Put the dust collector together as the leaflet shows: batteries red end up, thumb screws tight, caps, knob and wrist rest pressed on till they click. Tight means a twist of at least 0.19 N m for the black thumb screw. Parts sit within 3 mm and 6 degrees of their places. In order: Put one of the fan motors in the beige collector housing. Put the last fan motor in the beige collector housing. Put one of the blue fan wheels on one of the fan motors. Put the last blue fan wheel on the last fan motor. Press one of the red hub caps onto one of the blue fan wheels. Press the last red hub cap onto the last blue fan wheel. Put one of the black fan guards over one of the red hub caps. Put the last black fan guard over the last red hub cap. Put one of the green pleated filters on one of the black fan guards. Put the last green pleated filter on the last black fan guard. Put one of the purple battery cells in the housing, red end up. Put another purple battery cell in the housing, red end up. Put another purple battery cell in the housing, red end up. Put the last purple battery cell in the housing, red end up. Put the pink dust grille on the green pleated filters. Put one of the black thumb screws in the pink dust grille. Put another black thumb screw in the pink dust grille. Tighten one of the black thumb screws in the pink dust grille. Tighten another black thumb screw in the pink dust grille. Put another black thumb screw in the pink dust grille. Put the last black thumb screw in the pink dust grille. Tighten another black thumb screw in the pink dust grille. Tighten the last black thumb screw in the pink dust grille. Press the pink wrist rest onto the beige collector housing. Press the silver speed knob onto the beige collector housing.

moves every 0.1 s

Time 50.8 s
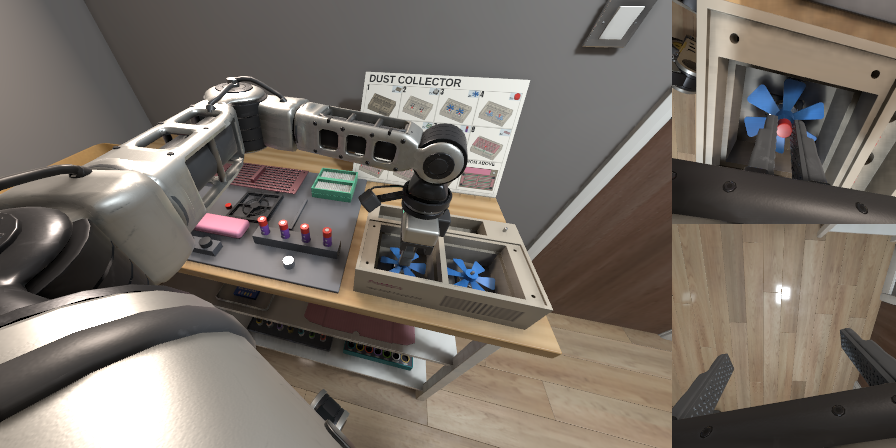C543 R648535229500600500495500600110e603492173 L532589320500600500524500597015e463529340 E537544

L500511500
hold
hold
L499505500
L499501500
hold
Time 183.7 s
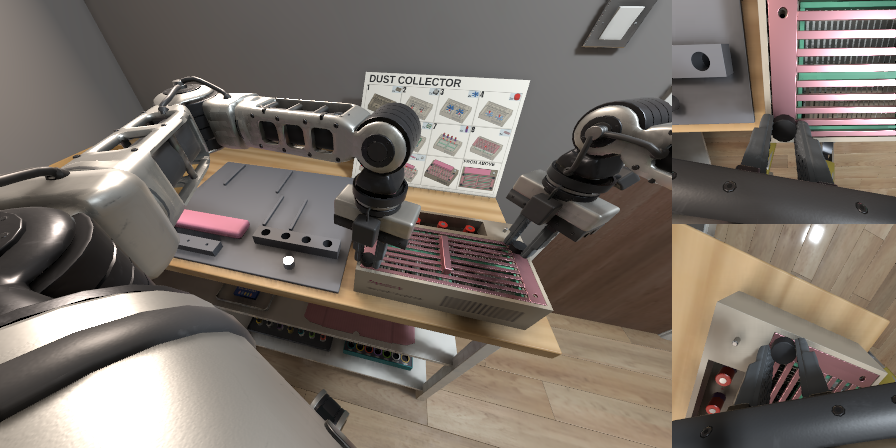C543 R582580319500600500529500404024e599527249 L512580312500600500583500444023e446530340 E537544

R501500500500562500500 L500500500500555500500
R500500499500562500500 L500500500500556500500
R500500499499562500500 L500500500500556500500
R500500499499558500500 L500500500500552500500
R500500499500537500500 L500500500500534500500e501497501
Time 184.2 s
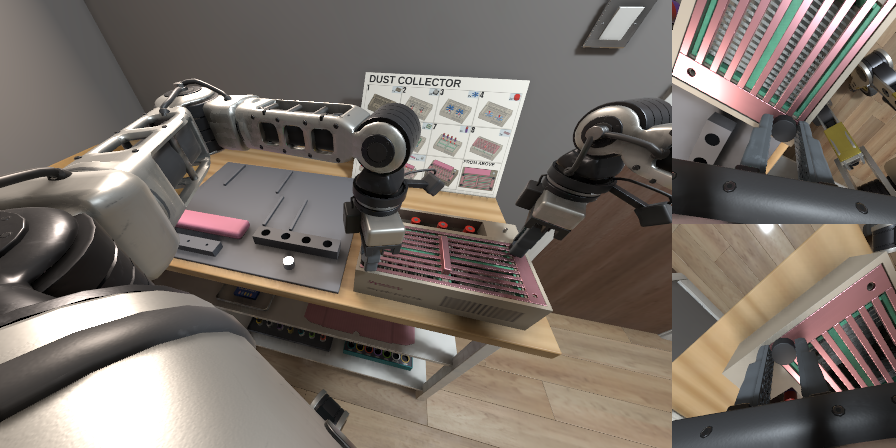C543 R582580319500600500429500430024e599527249 L512580312500600500501500400024e446531340 E537544

R500500500500515500500e500496499 L500500500500514500500
hold
hold
R499501500500501500510 L500500500500501500510
R499501500500501500508 L500500500500501500508
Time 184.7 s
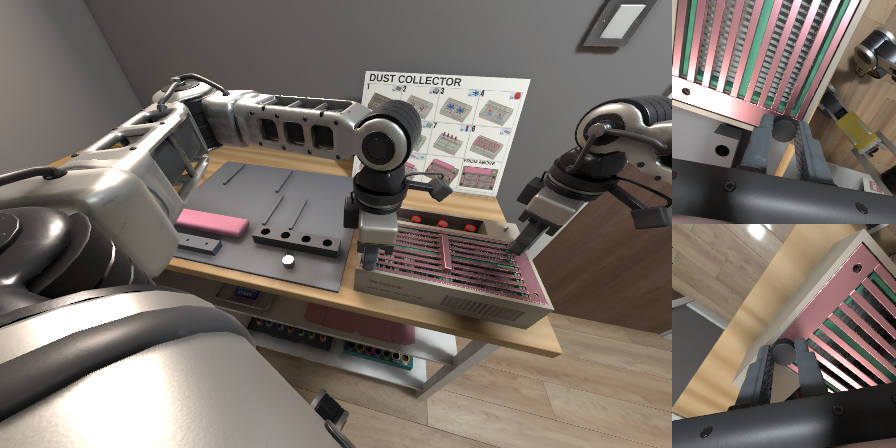C543 R582579319500600501421500439023e599525249 L512579312500600500489500401029e446529340 E537544

hold
R500500500
hold
hold
hold
hold
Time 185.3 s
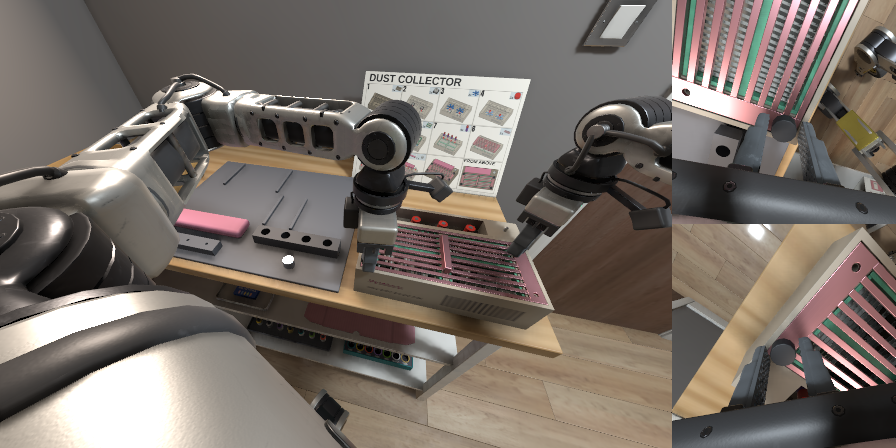C543 R582579319500600501420500440031e599525249 L512579312500600500489500401031e446529340 E537544

R501487499 L499487500
R503474497500498500500 L498476501500499500500
R507467490500490500500 L490476504500494500500
R513468481500479500500 L479484509500487500500
R519473473500466500500 L463494516500479500500
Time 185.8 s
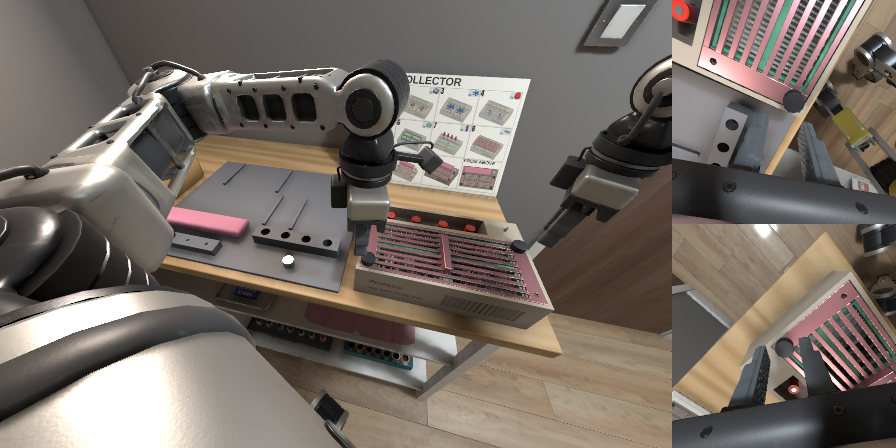C543 R586566313500600501435501424031e602519245 L506570315501600500502500400031e441526339 E537544

R523479469499455500500 L451502521500472500500
R526484465499450500500 L444506523500468501500
R527486463499449500500 L442506523500467501500
R528487461500449501500 L441506521500467500500
R528486461500449501500 L440506519500467500503
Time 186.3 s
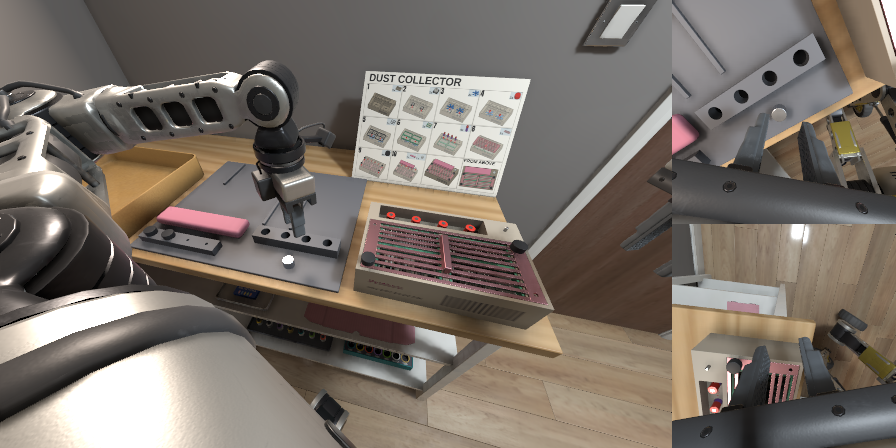C543 R600557294499600500520501402031e612518227 L476573327501600500557499418031e408528323 E537544

R528486461500449500500 L440506517500466501500
R528486462499449499500e509494463 L439506515500465501500
R528487462499449500500e506490463 L438506512500465501500e466502444
R528486461499449500500 L438506510500465501500e472504446
R529486461500449500500e503496463 L438506509500466501500e480503449
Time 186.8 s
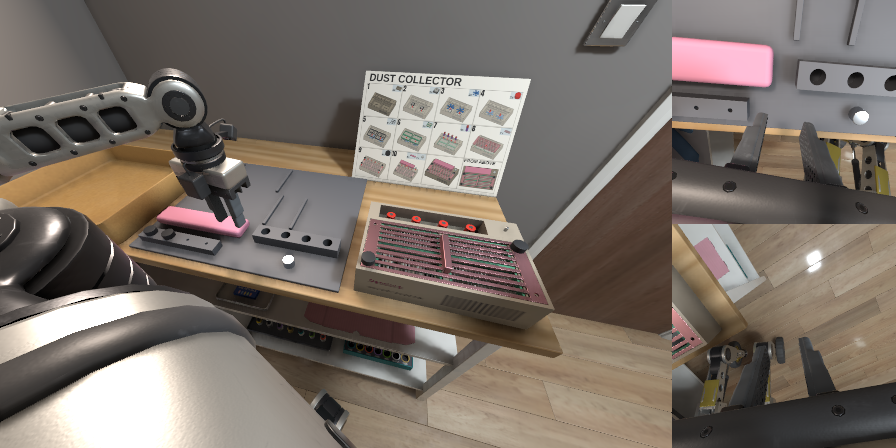C543 R615550273500600500591500458031e617515206 L444576334500600500595500468034e387529294 E537544

R529486462500449500500e501496465 L438506509500466501500e485501453
R528487461500448500500e500499468 L438506509500466500500e490500459
R528487462499448500500e499501471 L439507509500466500500e494500466
R528486461499449500500e497498471 L443509508500467501500e496500474
R528486462500449500500e496498473 L451513507500469501500
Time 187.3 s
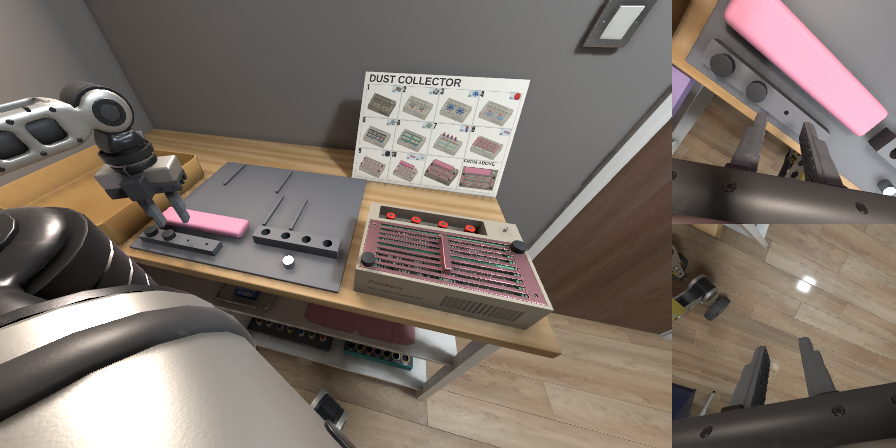C543 R630543253500600500588500548031e616515189 L412581338501600500595499530034e381530274 E537544

R528486462500449500500 L467518504500481501500
R528487462499449500500e496501480 L482521502
R528487462499449500500e494495480 L493514502
R527487463500451500500e492489480 L498505501
R522489469500459500500e493489485 L500500500501500500500
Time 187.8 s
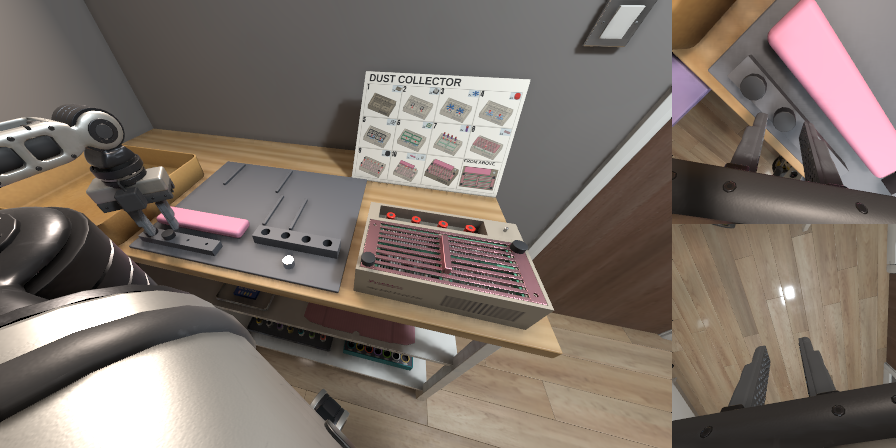C543 R645536233500600500517500599031e613513177 L405587339500600500592500540034e381530271 E537544

R516492478500470500500e494492489
R509496489499483500500
hold
R500500500
R500500500500500499500
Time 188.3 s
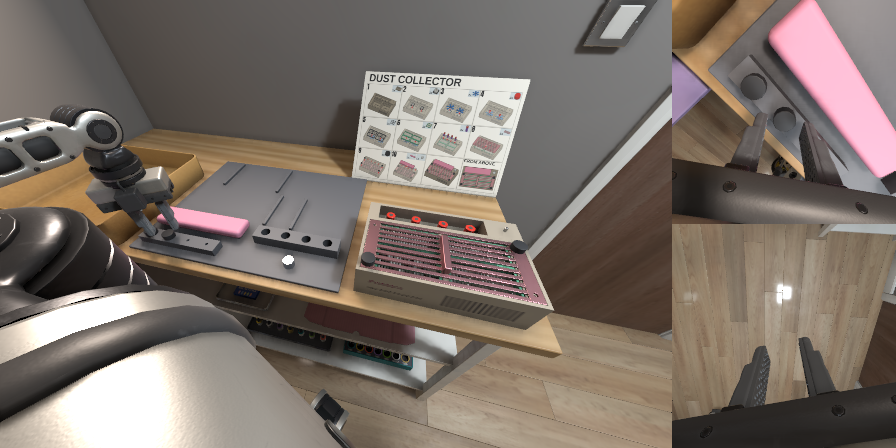C543 R648534229500600500496500600031e612511175 L405587339500600500592500540034e381530270 E537544

hold
hold
L500505500
L500510500
L500511500
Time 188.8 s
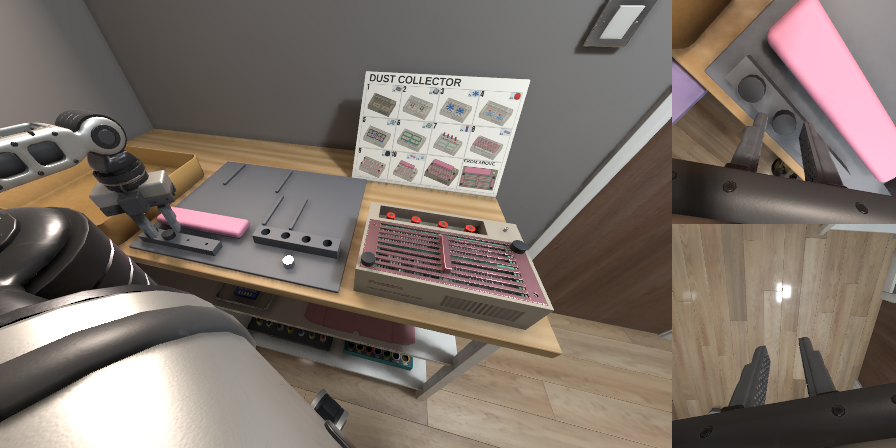C543 R648534229501600500496500600031e612511175 L405590339500600500592500540034e381530270 E537544

L500510500500500500495
hold
L500502500500500500484
hold
L500498500
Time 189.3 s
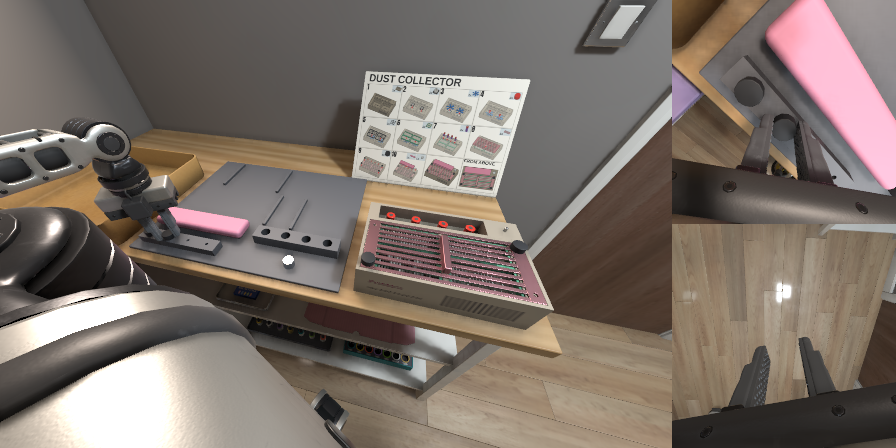C543 R648534229501600500496500600031e612511175 L405592339500600500592500540023e381530271 E537544

L500486500
L503475500
L514473498500498500500
L528477496499496500500e501502510
L545482494499493500500
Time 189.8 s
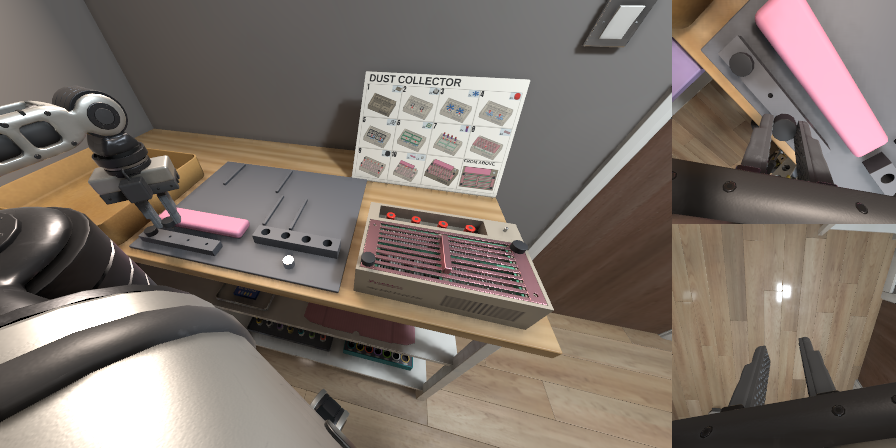C543 R648534229501600500496500600031e612511175 L413580338500600500590500544023e381529272 E537544

L557486493500491500500
L562488492500491500500
L563488491500491500500
L563488491499491499500e514501548
L564488491499490499500e520502554
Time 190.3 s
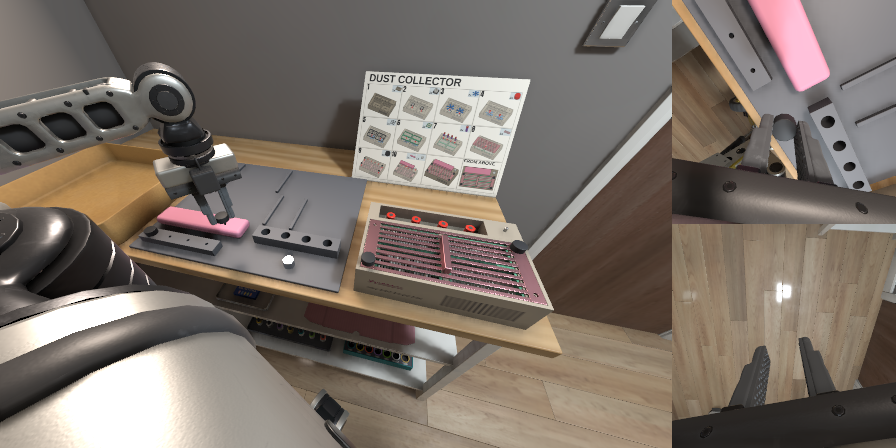C543 R648534229501600500496500600031e612511175 L446574333500600500581500558023e385528291 E537544

L564489491500490499500e528500558
R500500500 L563490489500490500500e535498559
L563492487500490499500e543498557
L563494486500490499500
L563497484500490499500
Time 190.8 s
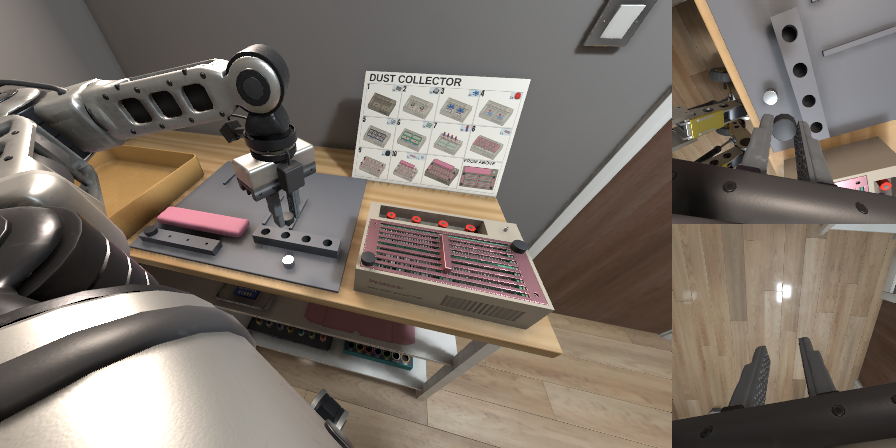C543 R648534229501600500496500600031e612511175 L480569327500600500570500572023e406527322 E537544

L563498483500490500500
L563500482500490500500
L562501481499490499500
L562502480499490499500
L562502480500490499500e569496512
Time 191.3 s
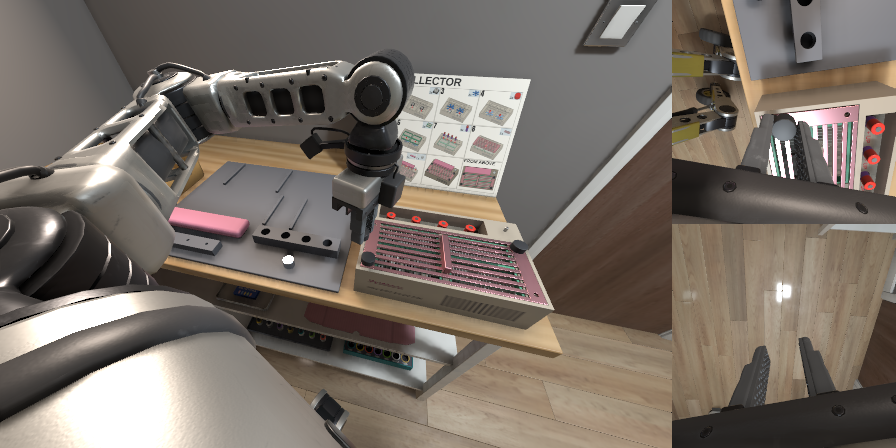C543 R648534229501600500496500600031e612511175 L513569316499600499556501583023e442526339 E537544

L562502480500491499500e569493504
L563501480500491499500
L562502481500490499500
L562502481500490499500
L562502481500490499500
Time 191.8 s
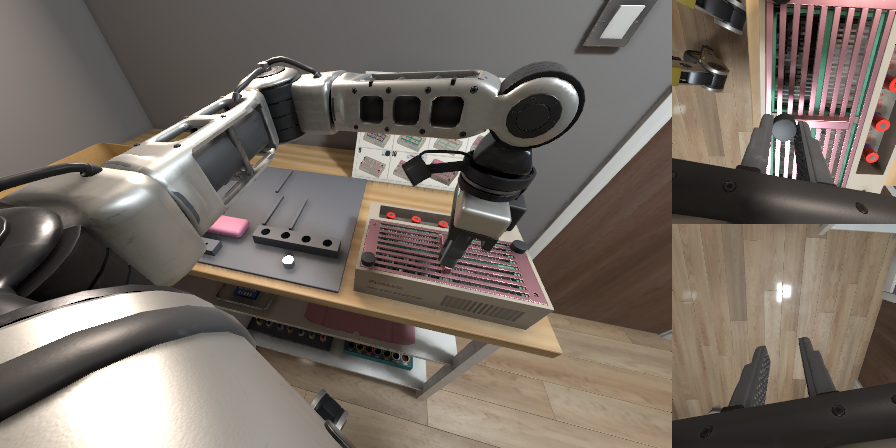C543 R648534229501600500496500600031e612511175 L545570306499600499540501591023e478524337 E537544

L563502481501490499500
L562502482501491499500e554494470
L558501483500491499500
L545501487500493499500
L532501492500495499500
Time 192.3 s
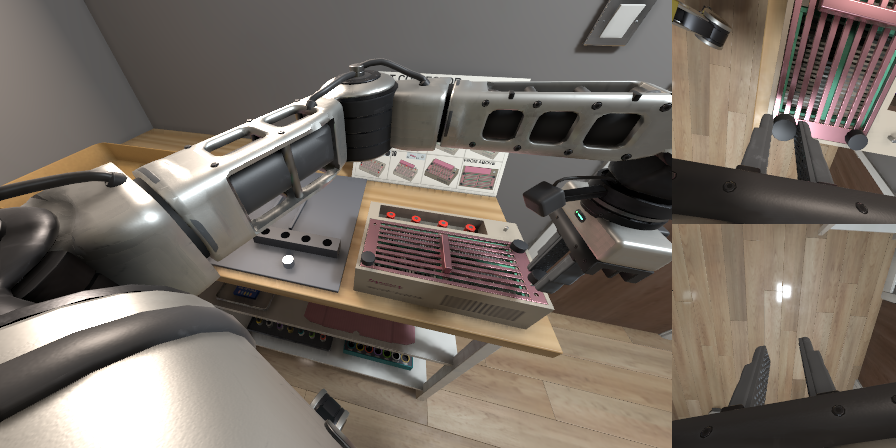C543 R648534229501600500496500600031e612511175 L573571296499600500526501596023e505523322 E537544

L516500497
L505500500500499499500
hold
hold
L501506501
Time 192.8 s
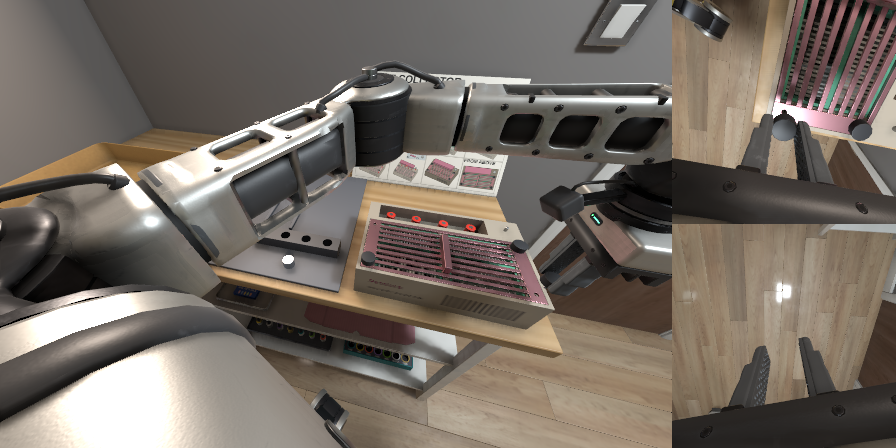C543 R648534229501600500496500600031e612511175 L576571296500600500525500597023e508523319 E537544

L501512501
L500513500
L499511500
L499510500
L500510500
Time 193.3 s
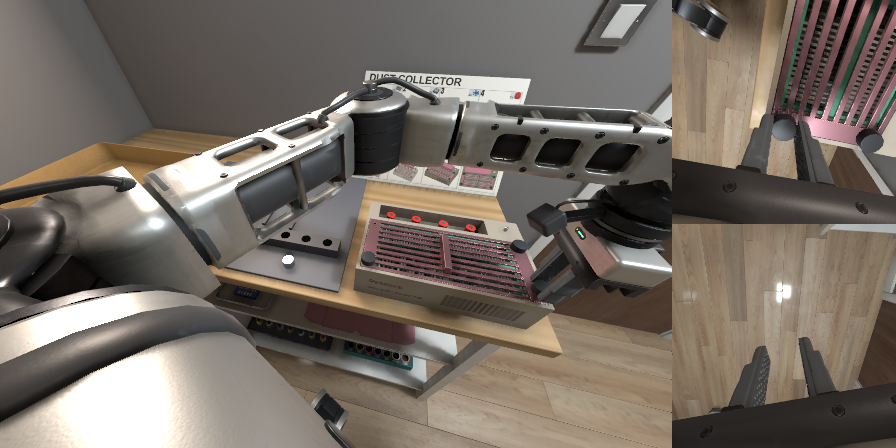C543 R648534229501600500496500600031e612511175 L576577296500600500525500597023e508526319 E537544

L500507500
hold
hold
L500500501500500500510
L500500501500500500509
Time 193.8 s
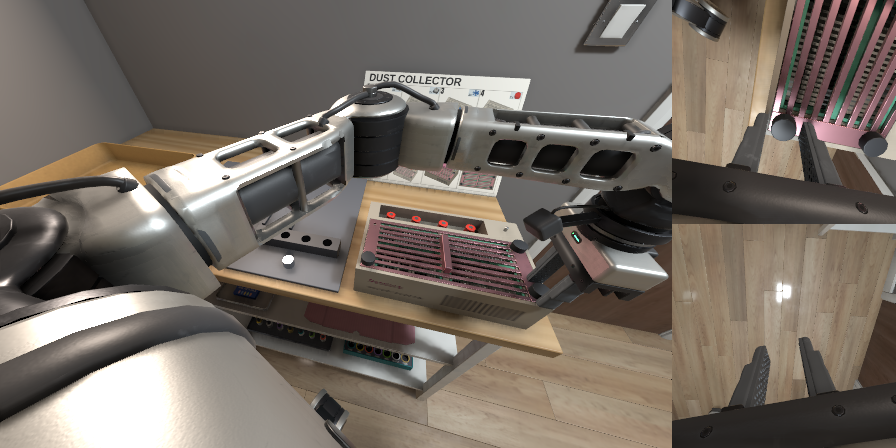C543 R648534229501600500496500600031e612511175 L576578296500600500525500597033e508527319 E537544

L500500500
hold
L499498500
L495491502
L488484504500499500500
L471484509500495500500
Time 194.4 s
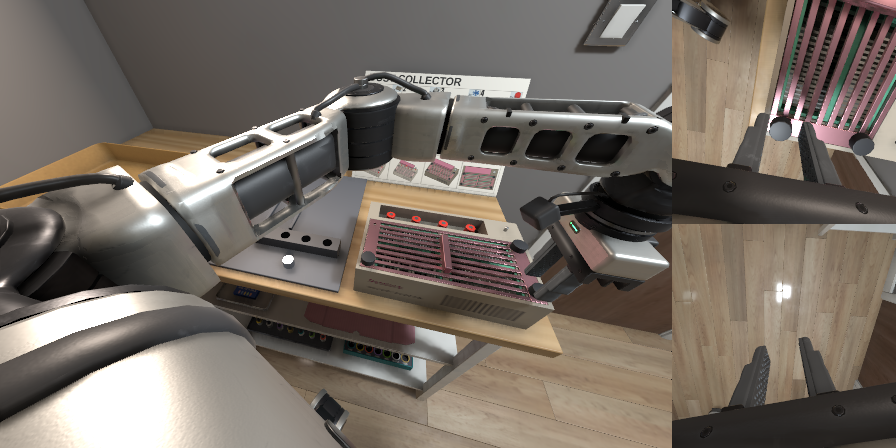C543 R648534229501600500496500600031e612511175 L573574297500600500523500597032e506525321 E537544

L454490515500490500500e461494530
L443495519500488500500e450495533
L440498519500488500500
L439500519500488501500
L439501520499488501500
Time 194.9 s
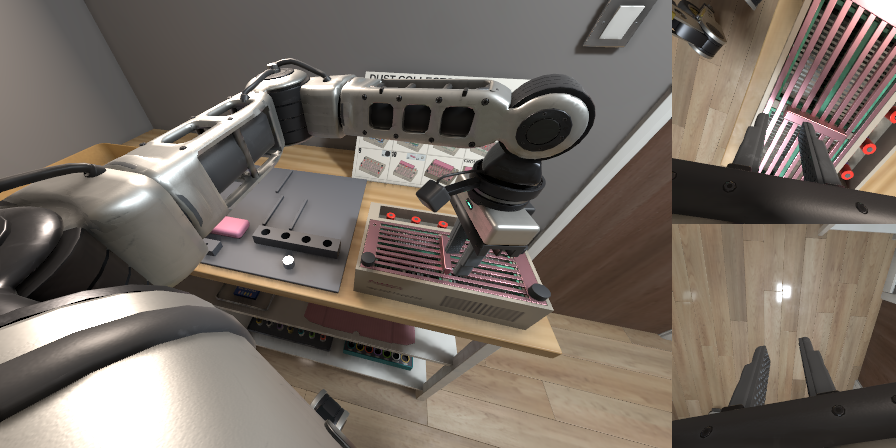C543 R648534229500600500496500600031e612511175 L543572307501600500502500600032e480525336 E537544

L439501520499489501500
L439500519500489501500
L439500519500488501500e433499503
L439500519500488501500
L439500520499488501500
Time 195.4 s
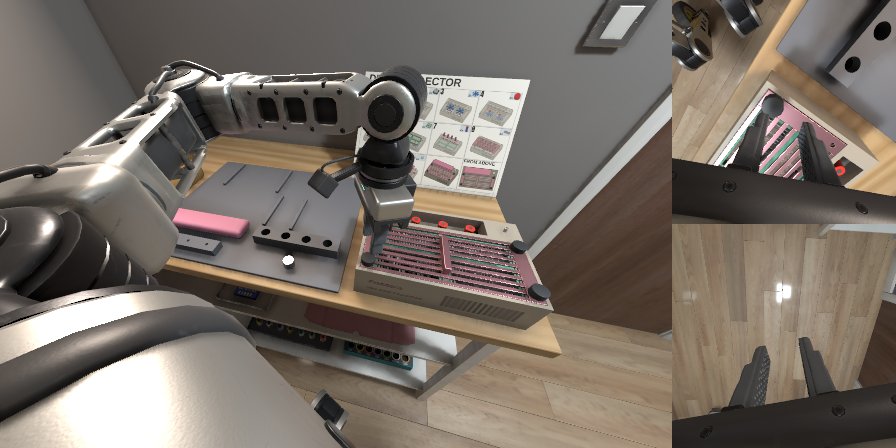C543 R648534229500600500496500600031e612511174 L511572317501600500481500598032e446526340 E537544

L439500520499489501500
L438501519500489501500
L438501518500489501500
L438502517500488501500
L438502517500488501503
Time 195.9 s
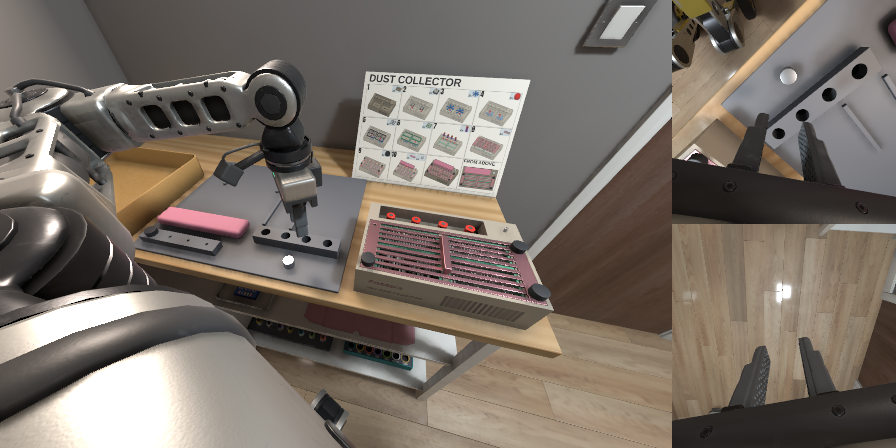C543 R648534229500600500496500600031e612511174 L478573327500600500461500592032e410528325 E537544

L438503515500488501500
L438504514500489500500
L438505512500489500500e463504445
L438505511500489501500e471505446
L438506511500488501500e478505450
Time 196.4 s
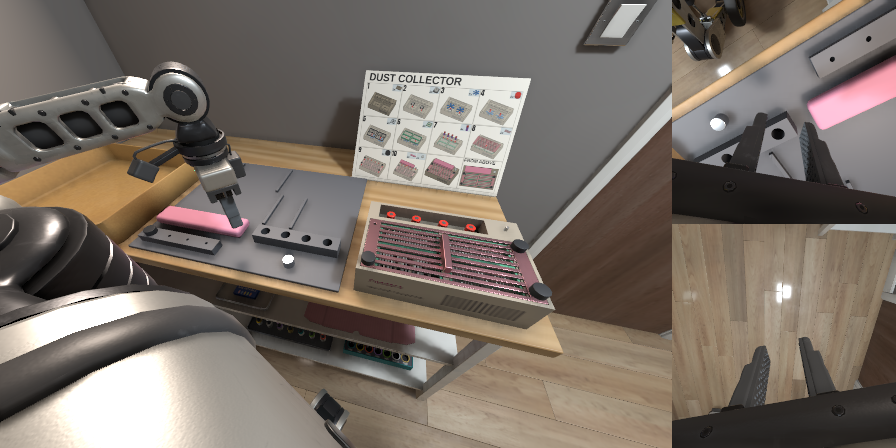C543 R648534229500600500496500600031e612510175 L445574334501600500443500582035e387529296 E537544

L438506510500488501500e483501453
L438506510500489501500e488501458
Re501500500 L437506510500489501500e493501465
L437507510500488501500e496502473
L439507509500488500500e497501477
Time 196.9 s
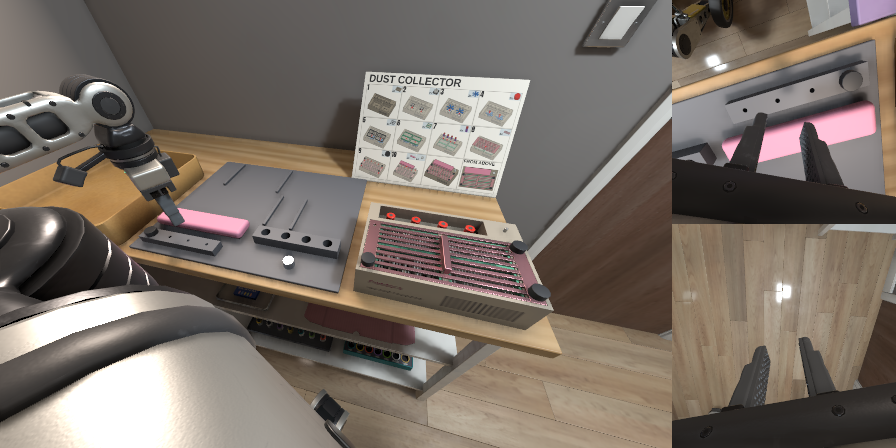C543 R648534229501600500495500600031e612511175 L412578339500600500427501568035e382530275 E537544

L445510508500489500500e499502486
L452513508500490501500
L467518506501494501500
L482521503
L493514502
